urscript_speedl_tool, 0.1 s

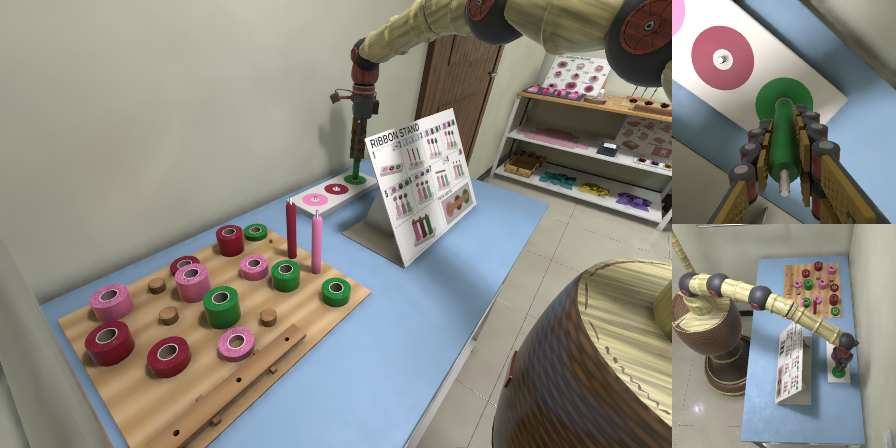R 87 370 954, 0 100 0, -1 0 100, 18. Base. Camera 1262, 3 55 83, 100 -5 0

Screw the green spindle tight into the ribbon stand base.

speedl(in_tool([0.000, -0.003, 0.002, 0.00, 0.00, 2.23]), a=5)
rq_move(198)
set_base([0.000, 0.000, 0.00])
